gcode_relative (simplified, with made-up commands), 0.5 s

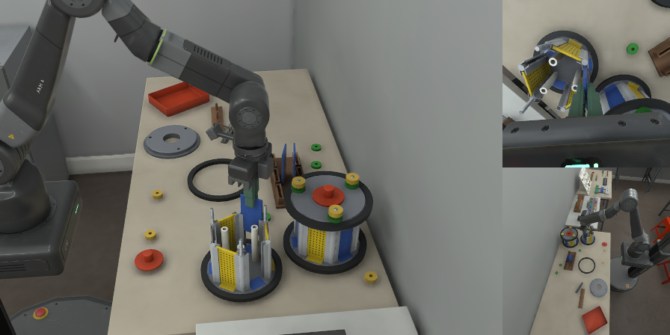R 597 -105 168, 0 0 -100, 51 86 0, 3. Base. Camera 545 -994 903, 5 81 -59, 100 -7 -2

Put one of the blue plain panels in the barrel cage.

G91 G1 X-0.4 Y0.1 Z-48.9 A0.0 B0.0 C0.0 S13.2
